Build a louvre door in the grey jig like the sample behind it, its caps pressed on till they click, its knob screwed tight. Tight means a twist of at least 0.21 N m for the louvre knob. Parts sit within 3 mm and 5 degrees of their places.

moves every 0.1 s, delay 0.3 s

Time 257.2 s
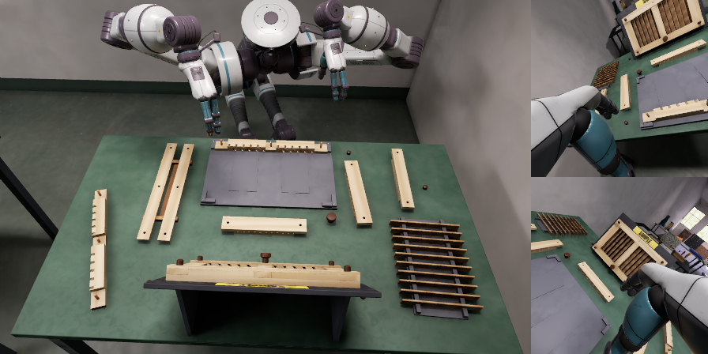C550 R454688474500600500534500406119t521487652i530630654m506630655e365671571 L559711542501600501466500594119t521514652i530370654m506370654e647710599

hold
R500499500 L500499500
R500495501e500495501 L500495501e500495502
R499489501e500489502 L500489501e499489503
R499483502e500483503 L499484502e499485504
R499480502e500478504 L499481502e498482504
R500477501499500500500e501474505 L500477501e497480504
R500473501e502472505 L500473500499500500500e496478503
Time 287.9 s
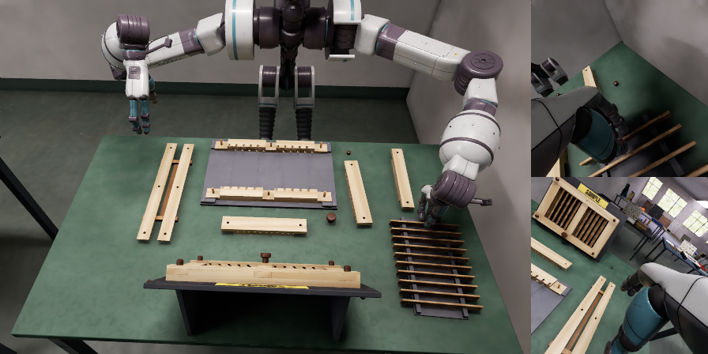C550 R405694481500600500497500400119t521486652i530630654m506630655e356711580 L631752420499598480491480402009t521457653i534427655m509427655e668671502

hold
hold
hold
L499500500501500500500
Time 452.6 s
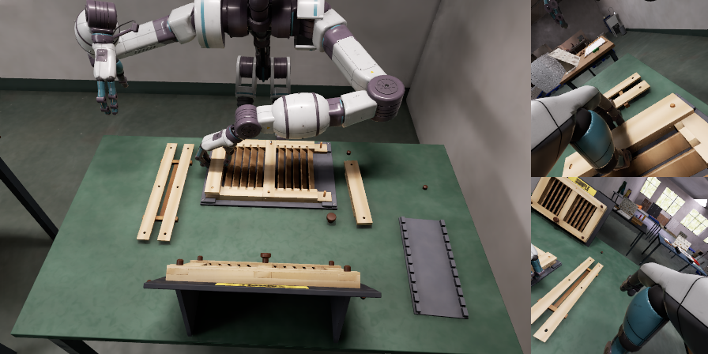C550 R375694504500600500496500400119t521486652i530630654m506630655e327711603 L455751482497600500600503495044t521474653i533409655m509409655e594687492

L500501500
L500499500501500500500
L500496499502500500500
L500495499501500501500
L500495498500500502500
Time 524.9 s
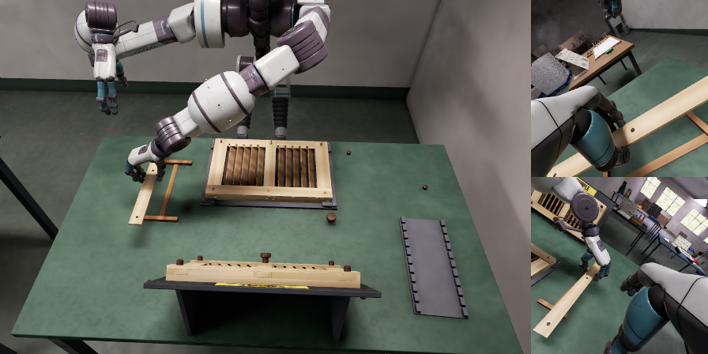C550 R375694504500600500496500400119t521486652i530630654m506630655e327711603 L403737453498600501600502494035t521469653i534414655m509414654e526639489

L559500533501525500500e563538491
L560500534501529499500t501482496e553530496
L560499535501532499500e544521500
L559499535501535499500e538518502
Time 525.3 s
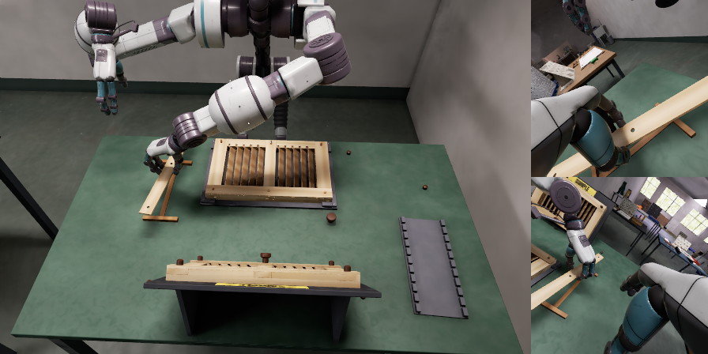C550 R375694504500600500496500400119t521486652i530630654m506630655e327712603 L419737463497600500597503475035t521469653i534414655m509414654e547648485

L560501536501536499500e533515503
L560500535501536498500e528510504
L560500535502535498500e526505505
L559499535502534498500e525502506
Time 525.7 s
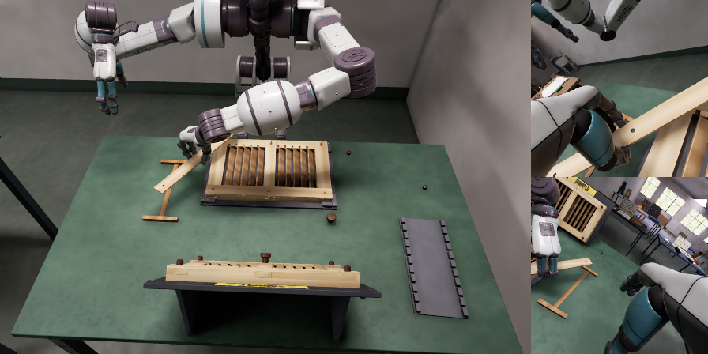C550 R375694504500600500496500400119t521486652i530630654m506630655e327712603 L443737477497600500578502437035t521469653i534414655m509414654e568658485

L559500536501532498500e525501507
L559499536501530498500e529499509
L559501535501527498500e529498510
L553506531501521498500e529500511
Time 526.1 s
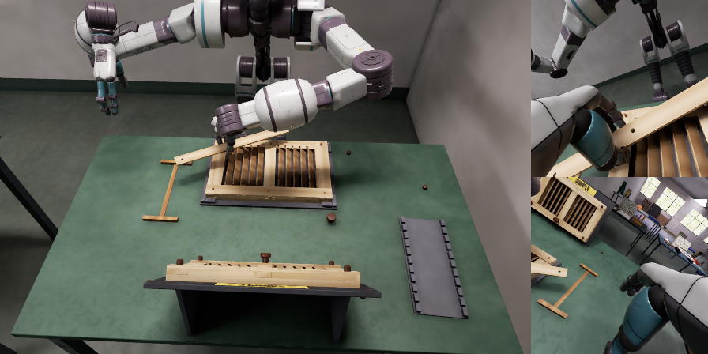C550 R375694504500600500496500400119t521486652i530630654m506630655e327712603 L467737492498600502539503408035t521469653i534415655m509414654e581661488

L544512526501515498500e525503510
L527518516501509498500e514506505
L514525509e503512500
L504517502
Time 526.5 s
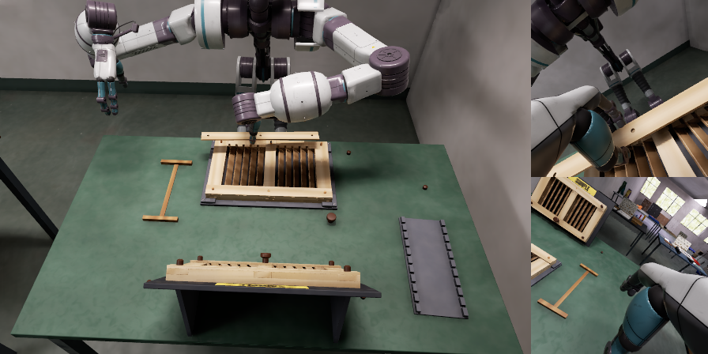C550 R375694504500600500496500400119t521486652i530630654m506630655e327712603 L490738506499600502504502400035t521469653i534415655m509414654e594661492

L500505500
hold
hold
hold
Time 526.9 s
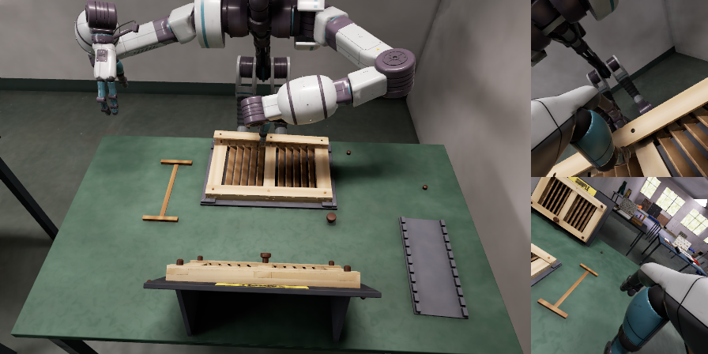C550 R375694504500600500496500400119t521486652i530630654m506630655e327712603 L497745510500600503496503400035t521469653i534415655m509414654e598664494

hold
hold
L500502498502500498500
L499504497504499496500
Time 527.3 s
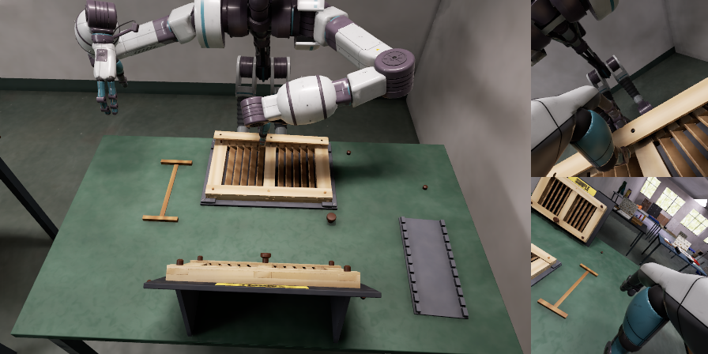C550 R375694504500600500496500400119t521486652i530630654m506630655e327711603 L497745511500600503496503400035t521469653i534415655m509414654e598664494

L499505497506499497500
L499504498505500498500
L500503498
L500501500501500500500
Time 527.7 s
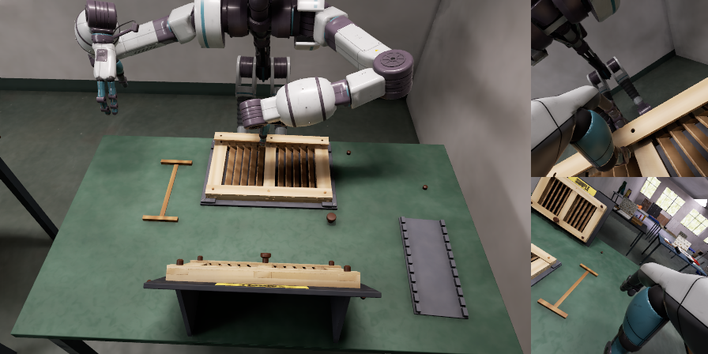C550 R375694504500600500496500400119t521486652i530630654m506630655e327711603 L497746510503600506496506400035t521469653i534415655m509414654e596665493

hold
hold
hold
L500501499
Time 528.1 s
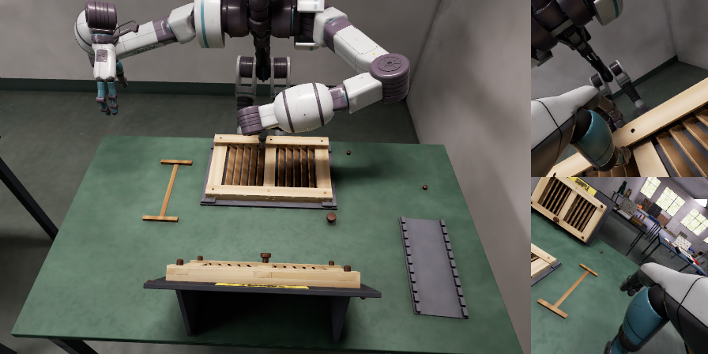C550 R375694504500600500496500400119t521486652i530630654m506630655e327711603 L497747510504599510497511401035t521469653i534415655m509414654e595667492

L500502499
L500502498501500500500
L500502498
L500502498501500500500
L500502500
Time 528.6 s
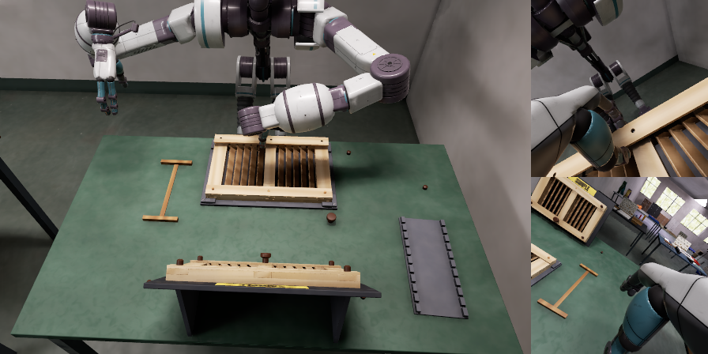C550 R375694504500600500496500400119t521486652i530630654m506630655e327711603 L497748509504599511497511401035t521469653i534415655m509414654e595668492

hold
L500502501
L500502502
L500502503499500500500
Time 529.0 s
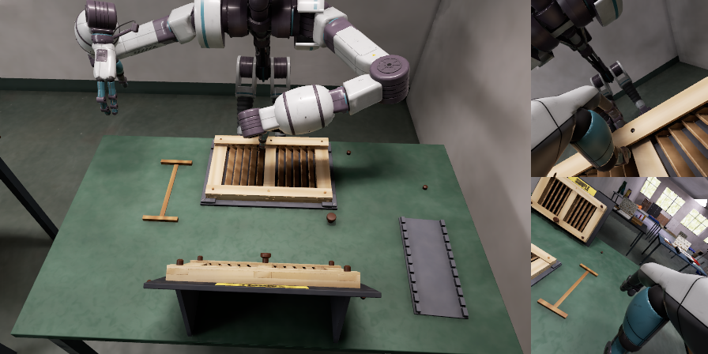C550 R375694504500600500496500400119t521486652i530630654m506630655e327711603 L497748509504599512497512401035t521469653i534415655m509414654e595669492

L500500499500500500500
hold
hold
hold
hold
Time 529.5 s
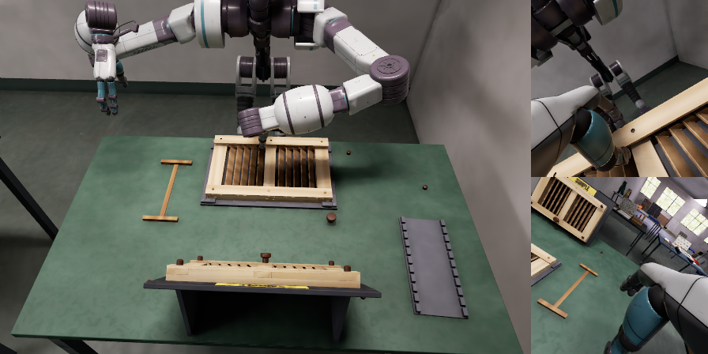C550 R375694504500600500496500400119t521486652i530630654m506630655e327712603 L497748510504599512497512401035t521469653i534415655m509414654e595669492

hold
L500500500
L500502500500501501500
L500504500499501502500
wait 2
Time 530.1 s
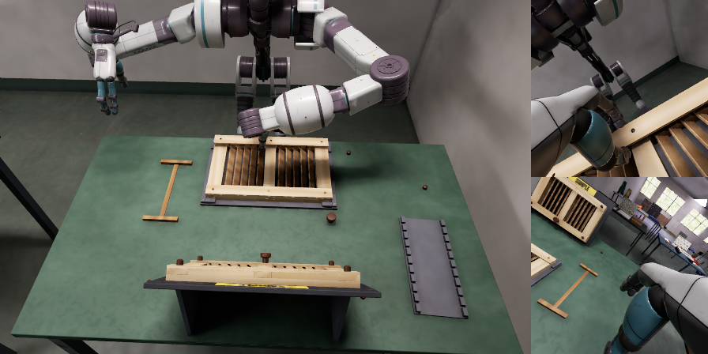C550 R375694504500600500496500400119t521486652i530630654m506630655e327711603 L497748509504599512497512401035t521469653i534414655m509414654e595669492

L500500499501501500500
L500501498501501499500
hold
L500501499
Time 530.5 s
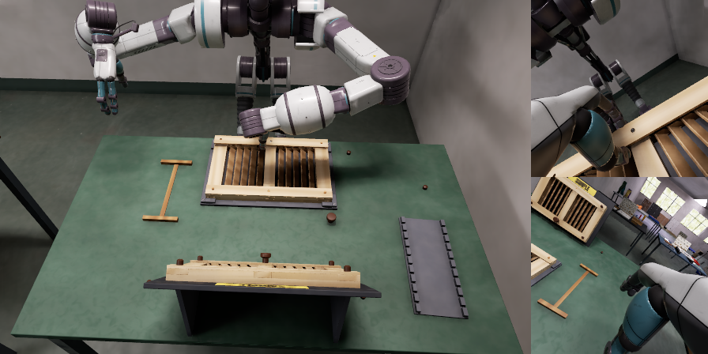C550 R375694504500600500496500400119t521486652i530630654m506630655e327712603 L497749509502599511496511401035t521469653i534414655m509414654e596670492

L500501500
L500501501
L500501501499500500500
L500501501497500500500
L500500501495500500500
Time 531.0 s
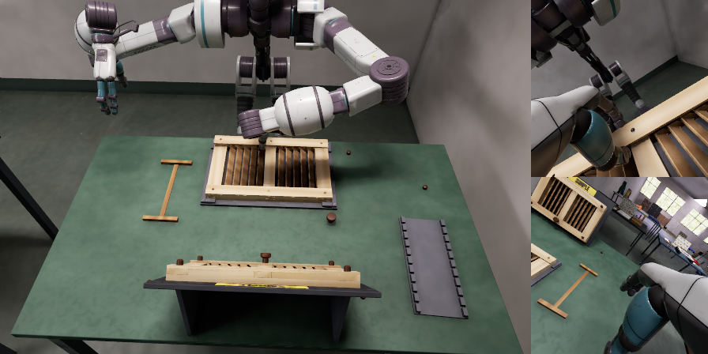C550 R375694504500600500496500400119t521486652i530630654m506630655e327711603 L497749509503599512495512401035t521469653i534414655m509414654e595670492

L500500501495500500500
L500501501497500500500e498493500
Le500495500
hold
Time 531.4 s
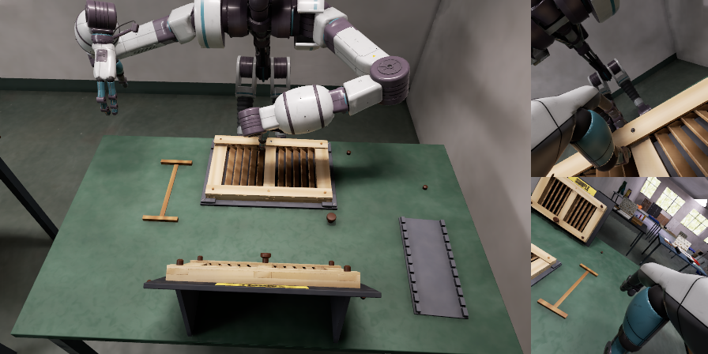C550 R375694504500600500496500400119t521486652i530630654m506630655e327711603 L497750509503600508496508400035t521469653i534414655m509414654e595669492

hold
hold
L500500499502500500500
L499499498506500499500
